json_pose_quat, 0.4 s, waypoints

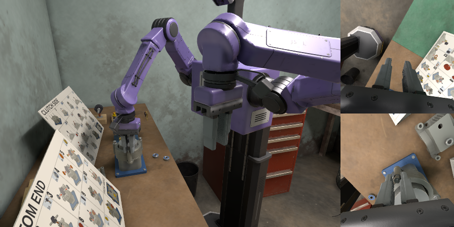R 488 -74 123, 0 0 -100, 81 -58 0, 17. L 421 330 317, 0 0 -100, 100 7 0, 26. Base. Camera 718 639 534, -48 -81 -34, -86 51 -1
{"right": {"position": [0.488, -0.074, 0.123], "rotation": [0.001, -0.889, -0.457, 0.001], "gripper": 0.017}, "left": {"position": [0.421, 0.330, 0.317], "rotation": [0.000, -0.680, -0.733, 0.000], "gripper": 0.026}, "base": [0.000, 0.000, 0.000]}

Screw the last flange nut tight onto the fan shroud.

{"right": {"position": [0.481, -0.073, 0.162], "rotation": [0.001, -0.890, -0.456, 0.001]}, "left": {"position": [0.421, 0.329, 0.317]}}
